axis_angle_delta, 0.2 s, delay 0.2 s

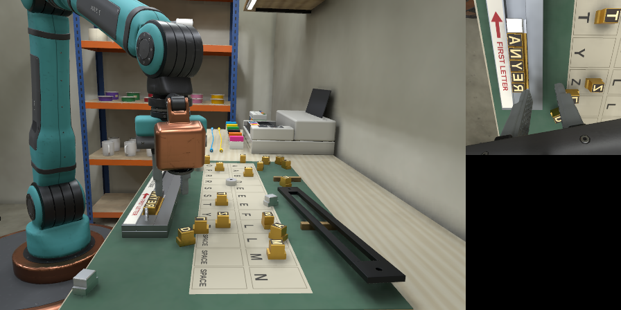R 568 -333 78, 0 0 -100, 88 47 0, 32. Camera 777 -855 263, -19 96 -22, 98 20 3

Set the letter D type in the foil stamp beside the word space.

position: 4.9 -6.3 -1.2; rotation: -0.01 -0.01 1.00 10.1
